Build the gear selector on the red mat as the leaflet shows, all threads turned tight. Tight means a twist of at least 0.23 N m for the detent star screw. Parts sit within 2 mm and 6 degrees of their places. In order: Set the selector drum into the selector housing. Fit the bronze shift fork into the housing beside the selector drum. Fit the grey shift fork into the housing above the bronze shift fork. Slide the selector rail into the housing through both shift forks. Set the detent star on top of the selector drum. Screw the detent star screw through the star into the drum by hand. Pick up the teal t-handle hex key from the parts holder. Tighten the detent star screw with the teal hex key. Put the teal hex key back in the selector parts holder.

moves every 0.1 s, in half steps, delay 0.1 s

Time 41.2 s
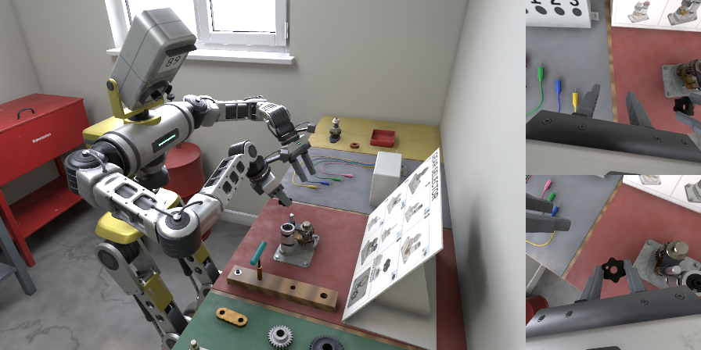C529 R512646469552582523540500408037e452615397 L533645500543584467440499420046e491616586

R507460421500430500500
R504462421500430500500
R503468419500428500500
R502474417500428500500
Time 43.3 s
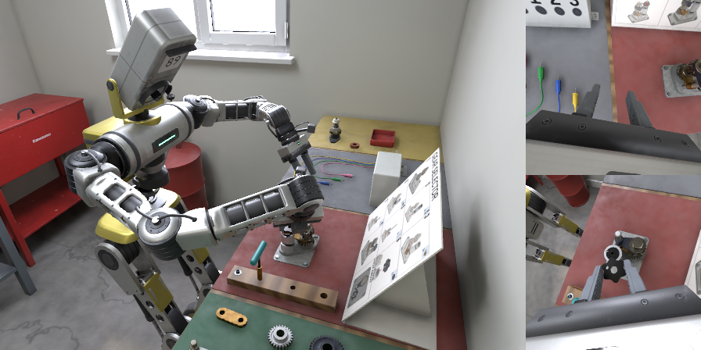C529 R512641432491582557599501515037e447610389 L533645500543584467440499420046e491616586

R493514539
R496516528502500499500
R498514513
R500510504
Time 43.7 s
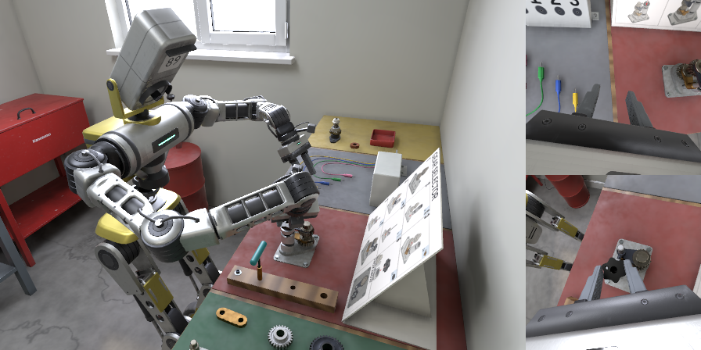C529 R511644440491582557599501515037e447612390 L533645500543584467440499420046e491616586

R500510500
R500510500
R500510500
hold
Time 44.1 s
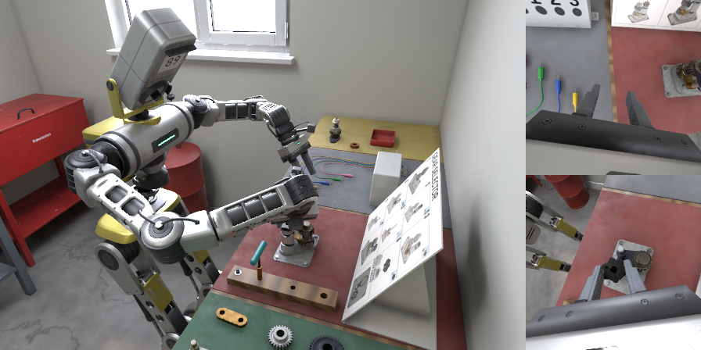C529 R511645441491581557599500515037e447613390 L533645500543584467440500420046e491616586

hold
R501506497
R501504497
R500502500
R498502501
hold
R496504498
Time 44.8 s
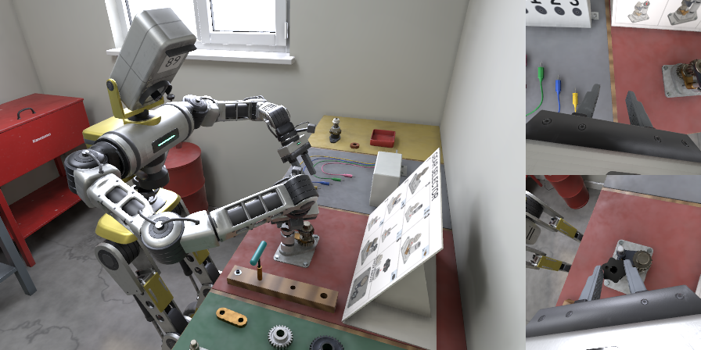C529 R511645441491582557599500515037e447613390 L533646500543584467440499420046e491616586

R500504500
R503504501
hold
R500506500
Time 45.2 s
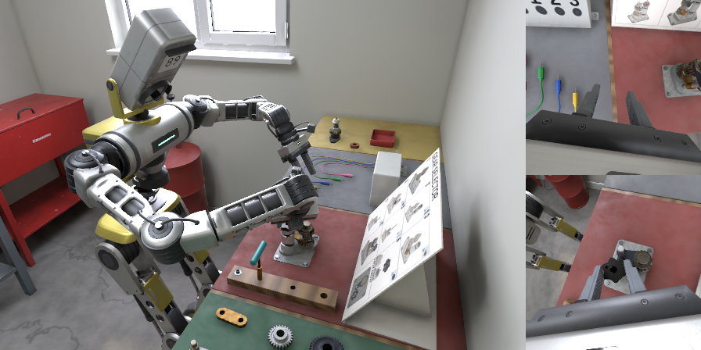C529 R511645441491582557599500515037e447613390 L533645500543584467440500420046e491616586

R500504500
R500504500
R500504500
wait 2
R500502500
R500500500500500500510
R500500500500500500508
hold
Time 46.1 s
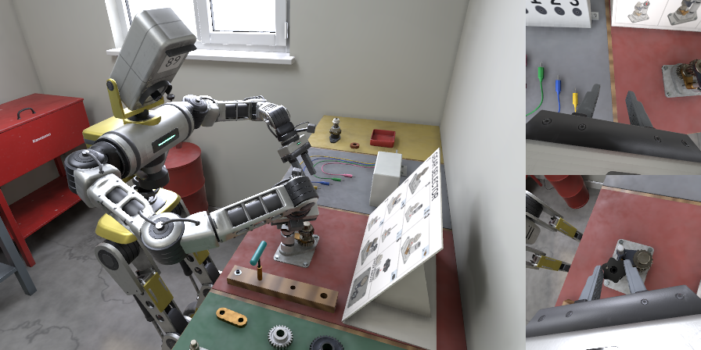C529 R511646441491582557599500515037e447614390 L533645500543584467440499420046e491616586

hold
hold
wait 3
R499498498
R500492493
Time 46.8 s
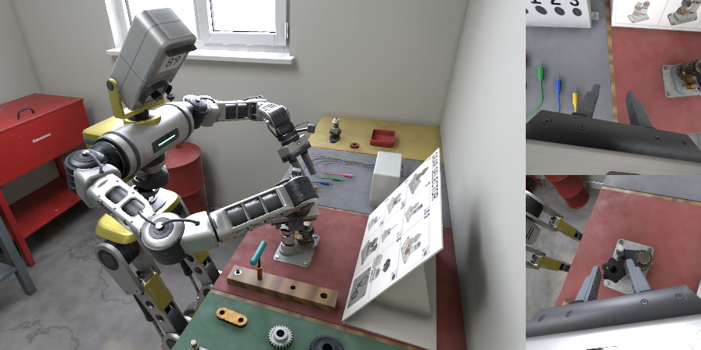C529 R511646441491582557599500515045e447614390 L533645500543584467440499420046e491616586

R502480487
R497466479497494499500
R488456468492488498479
R468458458484472496500
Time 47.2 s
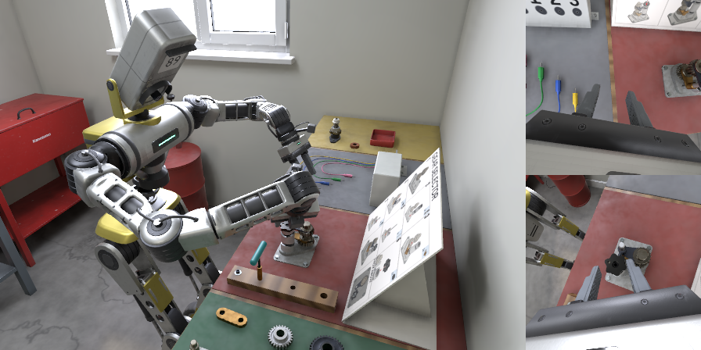C529 R510641437490583556598500518042e447611390 L533645500543584467440499420046e491616586

R448468452474454492500e485454479
R432484448468442486500e471448464 Le500496500
R422500447468438482500e458454453
R418520449469436479500e440462447
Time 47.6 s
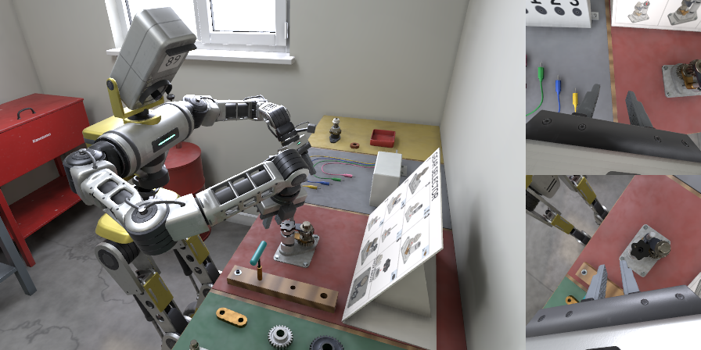C529 R498635426482593533586499551024e444602385 L533646500543584467440499420046e491616586

R421534454472436477500e434472448
R434548463477438474500
R448556471482444474500
R463558480488456479500
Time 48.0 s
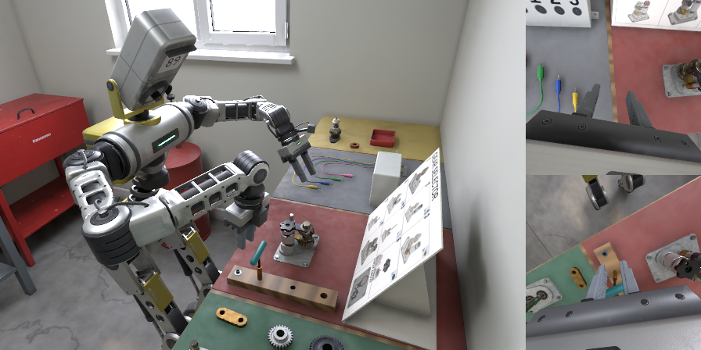C529 R482644417491599506554499584024e430597374 L533646500543584467440499420046e491616586

R477558488492470486500
R490546494496486493500
R497530499499496498500
R498516501500498500500
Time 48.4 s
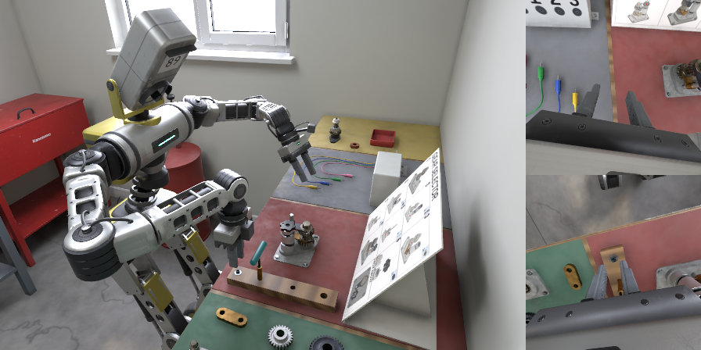C529 R478654415499600500537500593024e422602370 L533645500543584467440499420046e491616586

hold
hold
hold
R502508499
R502518499
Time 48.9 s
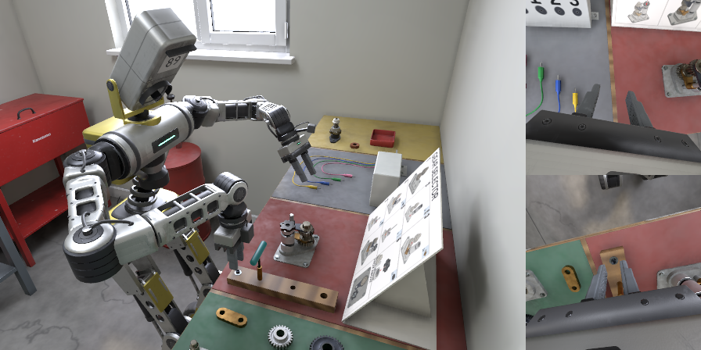C529 R478656415500600500536500593024e422603369 L533645500543584467440499420046e491616586

R500526500
R502530499
R503526501
R500518500
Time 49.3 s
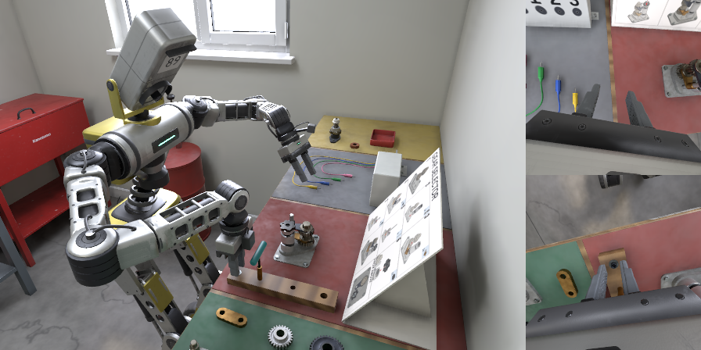C529 R478662415499600500536500593024e422605370 L533645500543584467440499420046e491616586

R500510500
hold
hold
R500498500500500500476
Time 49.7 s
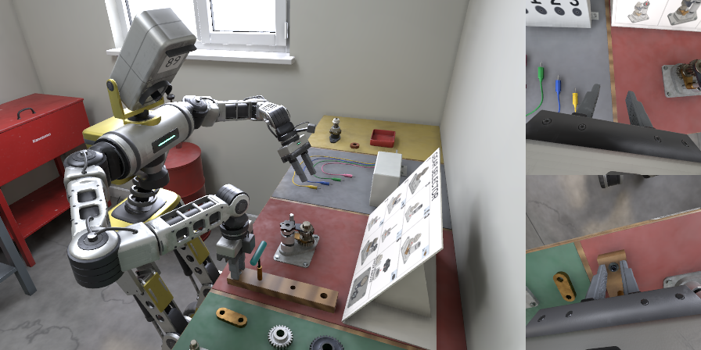C529 R478664415499600500536500593024e422606370 L533645500543584467440499420046e491616586

hold
hold
hold
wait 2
R500492500
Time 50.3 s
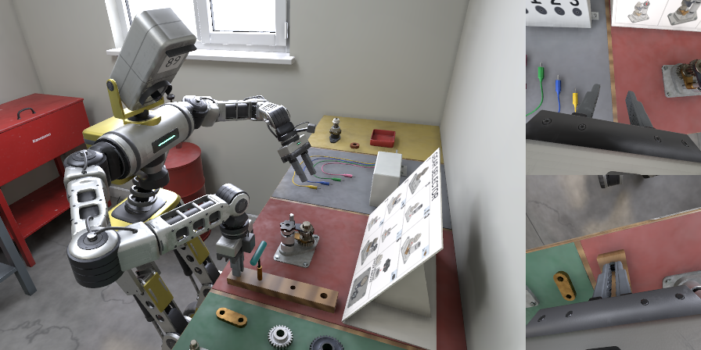C529 R478663415499600500536500593008e422606370 L533645500543584467440499420046e491616586

R500478500
R501456502
R506438506500496500500
R521424515500482500500
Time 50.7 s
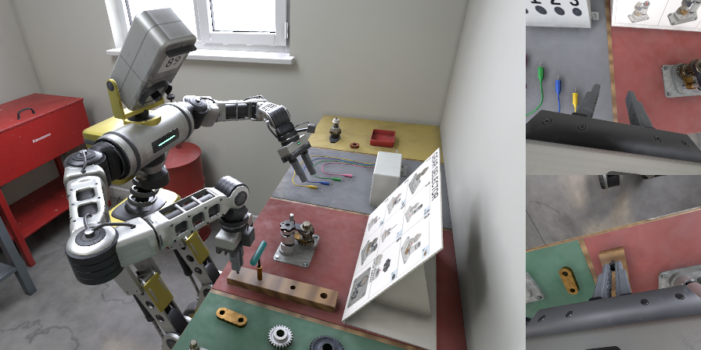C529 R478656415499600500536500593008e422604370 L533645500543584467440499420046e491616586

R538418529500470500500
R559420544500460500500
R572426555500452500500
R582440563500448500500e580460569
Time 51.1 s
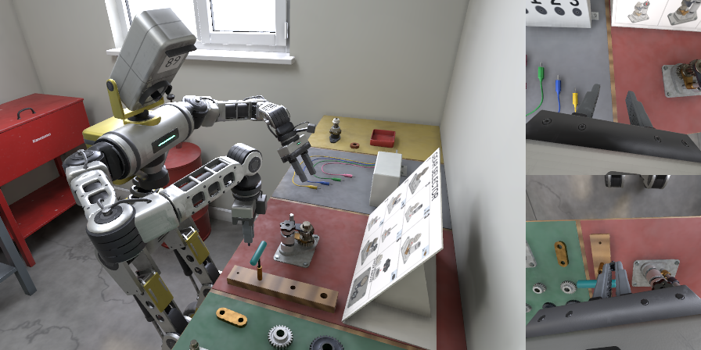C529 R488639422499600500512500599008e432597375 L533645500543584467440500420046e491616586

R586454565502448499500
R577474559501454497500
R566494549499462498500
R548518534499474498500
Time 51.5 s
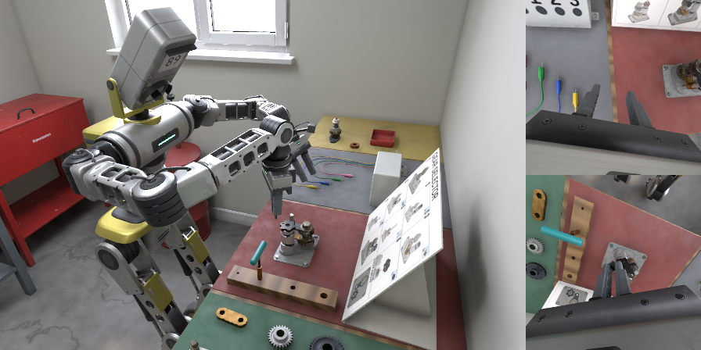C529 R505631435499600500476500597008e448590390 L533645500543584467440500420046e491616586

R529536522502484499500
R512538509
R504530502499498498500
R500516500
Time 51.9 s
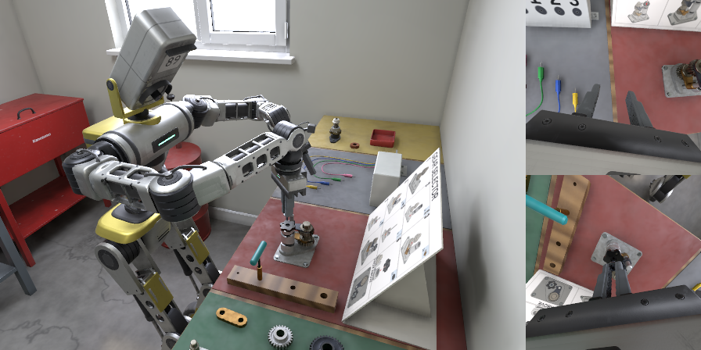C529 R511637439499600500466499594008e454592397 L533645500543584467440500420046e491616586

R499504498500500500500
hold
R500500500
R501502502
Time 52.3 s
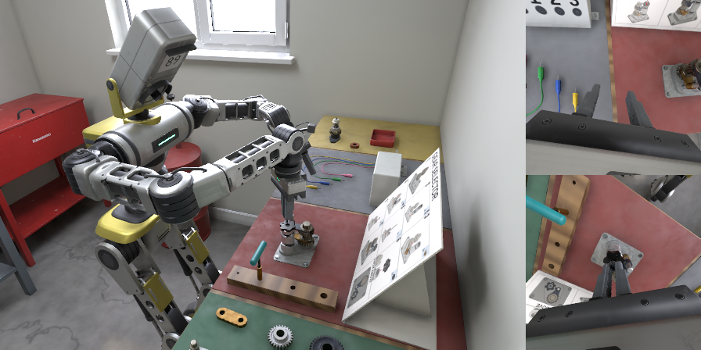C529 R511638439500600500465500594008e453593397 L533645500543584467440499420046e491616586

R503508501
R503512501
R503514501
R500512500
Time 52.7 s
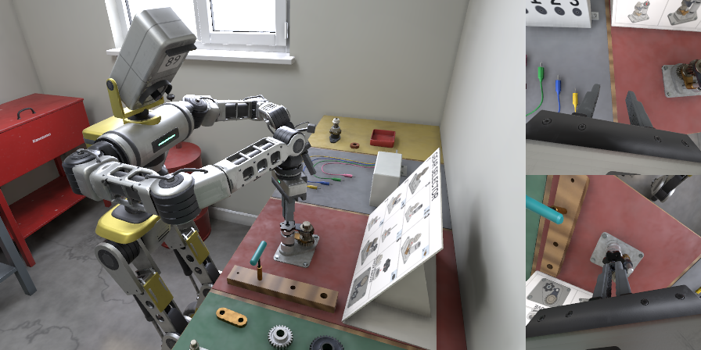C529 R511640440500600500466500594008e454594397 L533645500543584467440499420046e491616586

R500512500
R500512500
R500512500
R500512500
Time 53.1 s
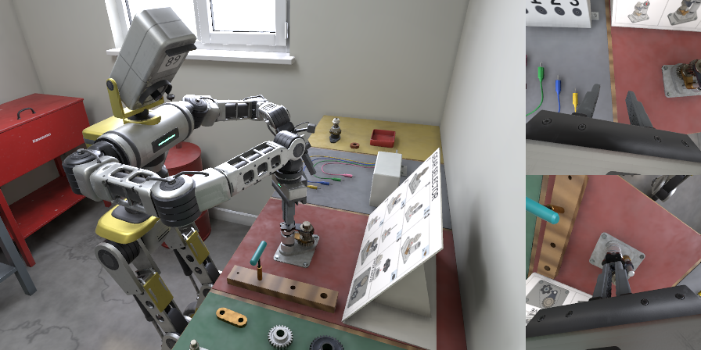C529 R511643440500600500465500594008e454595397 L533645500543584467440499420046e491616586

hold
R500502500
hold
hold
R500502500500548500500
